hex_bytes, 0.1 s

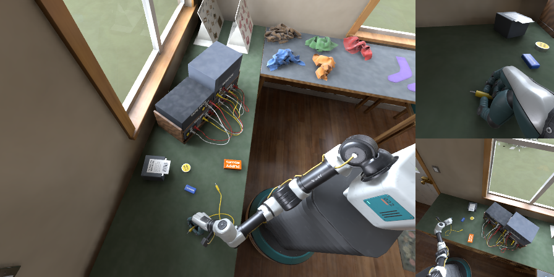R -43 1058 62, -39 87 -31, -62 0 79, 0, tips 18 35 105, 20 57 107, 7 44 66, -10 40 59, -21 41 54. Base. Camera 1054, 3 88 48, 100 -3 0

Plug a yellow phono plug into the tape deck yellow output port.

82D8177487BD8237DAFFF8008008008008008008008017E88018037EB8008047F0800800800
